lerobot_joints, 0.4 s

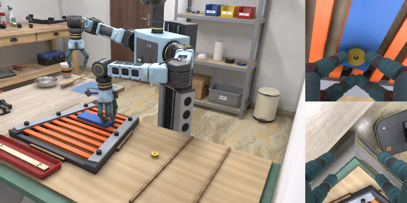R joints 112 64 -93 118 -74 100 75, 400 -240 198, 0 0 -100, -94 34 0, 60, tips 19 -38 131, 19 38 131, -19 37 131, -19 -38 131. L joints 89 52 -92 108 -90 94 -80, 443 214 73, -7 7 -100, -72 -69 0, 19, tips 19 18 129, 19 -18 131, -19 -4 126, -19 5 126. Torso joints 659. Base. Camera 915 1172 587, -54 -75 -38, -82 57 4
{"right_j1.pos": 111.8, "right_j2.pos": 64.2, "right_j3.pos": -93.2, "right_j4.pos": 118.4, "right_j5.pos": -73.9, "right_j6.pos": 99.6, "right_j7.pos": 75.2, "right_grip.pos": 54, "right_thumb_x.pos": 18.8, "right_thumb_y.pos": -38.2, "right_thumb_z.pos": 131.5, "right_index_x.pos": 18.6, "right_index_y.pos": 37.8, "right_index_z.pos": 130.9, "right_middle_x.pos": -18.6, "right_middle_y.pos": 37.4, "right_middle_z.pos": 131.4, "right_ring_x.pos": -18.6, "right_ring_y.pos": -37.7, "right_ring_z.pos": 131.3, "left_j1.pos": 89.3, "left_j2.pos": 51.8, "left_j3.pos": -91.7, "left_j4.pos": 107.7, "left_j5.pos": -90.2, "left_j6.pos": 93.6, "left_j7.pos": -80.1, "left_grip.pos": 17, "left_thumb_x.pos": 19.3, "left_thumb_y.pos": 17.6, "left_thumb_z.pos": 129.4, "left_index_x.pos": 18.6, "left_index_y.pos": -17.9, "left_index_z.pos": 130.8, "left_middle_x.pos": -18.6, "left_middle_y.pos": -4.1, "left_middle_z.pos": 125.8, "left_ring_x.pos": -18.6, "left_ring_y.pos": 4.7, "left_ring_z.pos": 125.8, "t1.pos": 658.7, "forward.pos": 0.0, "left.pos": 0.0, "turn_left.pos": 0.0}

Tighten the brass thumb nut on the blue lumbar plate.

{"right_j1.pos": 111.7, "right_j2.pos": 64.3, "right_j3.pos": -93.2, "right_j4.pos": 118.4, "right_j5.pos": -73.9, "right_j6.pos": 99.6, "right_j7.pos": 75.1, "right_grip.pos": 54, "right_thumb_x.pos": 18.8, "right_thumb_y.pos": -38.4, "right_thumb_z.pos": 131.5, "right_index_x.pos": 18.6, "right_index_y.pos": 37.6, "right_index_z.pos": 131.6, "right_middle_x.pos": -18.6, "right_middle_y.pos": 37.8, "right_middle_z.pos": 131.4, "right_ring_x.pos": -18.6, "right_ring_y.pos": -38.0, "right_ring_z.pos": 131.3, "left_j1.pos": 90.0, "left_j2.pos": 52.0, "left_j3.pos": -92.2, "left_j4.pos": 108.3, "left_j5.pos": -95.3, "left_j6.pos": 91.3, "left_j7.pos": -142.4, "left_grip.pos": 4, "left_thumb_x.pos": 18.3, "left_thumb_y.pos": -19.1, "left_thumb_z.pos": 104.0, "left_index_x.pos": 18.6, "left_index_y.pos": 33.0, "left_index_z.pos": 80.9, "left_middle_x.pos": -18.6, "left_middle_y.pos": 31.8, "left_middle_z.pos": 87.8, "left_ring_x.pos": -18.6, "left_ring_y.pos": -31.2, "left_ring_z.pos": 88.8, "t1.pos": 659.0, "forward.pos": 0.1, "left.pos": -0.1, "turn_left.pos": 0.0}
